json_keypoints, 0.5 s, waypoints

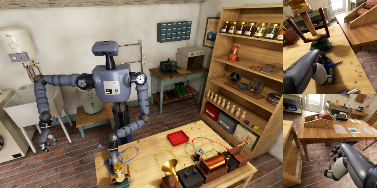R 439 -400 1002, 10 35 -93, 97 -26 1, 14, tips 17 26 106, 18 67 108, 6 44 74, -10 40 66, -21 39 60. L 523 0 846, 20 -30 -93, -83 -56 0, 8, tips 18 -30 106, 18 -63 108, 7 -43 74, -10 -40 66, -22 -39 60. Base. Camera 1118 235 1798, -86 -1 -50, 2 100 -4
{"right": {"points": [427.6, -441.9, 1114.2, 422.8, -396.1, 1002.1, 455.6, -404.8, 1002.3], "thumb": [17.2, 26.4, 106.2], "index": [17.6, 67.2, 107.8], "middle": [6.2, 43.5, 74.3], "ring": [-9.8, 40.5, 66.0], "little": [-21.5, 39.1, 59.7]}, "left": {"points": [498.7, 36.8, 957.8, 511.1, -7.4, 846.1, 534.7, 8.4, 846.1], "thumb": [17.9, -29.9, 106.2], "index": [17.7, -63.2, 107.8], "middle": [6.5, -43.5, 74.1], "ring": [-10.2, -40.1, 65.9], "little": [-21.7, -38.9, 59.7]}, "base": [0.0, 0.0, 0.000]}

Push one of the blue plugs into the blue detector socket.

{"right": {"points": [428.3, -441.8, 1113.8, 423.3, -395.9, 1001.7, 456.3, -404.7, 1001.9], "thumb": [17.1, 26.4, 106.2], "index": [17.6, 67.7, 107.1], "middle": [6.2, 43.6, 74.4], "ring": [-9.8, 40.5, 66.5], "little": [-21.3, 39.1, 59.8]}, "left": {"points": [498.7, 37.4, 953.8, 514.2, -4.1, 841.8, 530.9, 7.0, 841.8], "thumb": [16.9, -35.0, 106.0], "index": [18.7, -53.8, 107.6], "middle": [6.1, -43.4, 73.7], "ring": [-10.3, -40.1, 65.2], "little": [-21.4, -39.0, 59.8]}}
